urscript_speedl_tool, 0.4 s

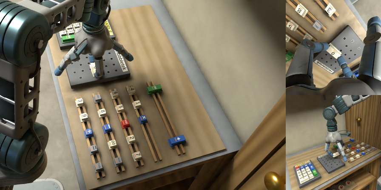R -69 783 650, 1 100 0, -33 0 94, 40, tips 0 -30 157, 112 0 148, 0 29 157, -112 0 148. Camera 865, 8 82 57, 100 -10 0

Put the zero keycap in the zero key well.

speedl(in_tool([0.127, 0.143, 0.011, 0.00, 0.00, 0.00]), a=5)
rq_move(214)
set_thumb([0.000, 0.000, 0.000])
set_index([-0.003, 0.000, 0.002])
set_middle([0.000, 0.000, 0.000])
set_ring([0.003, 0.000, 0.002])
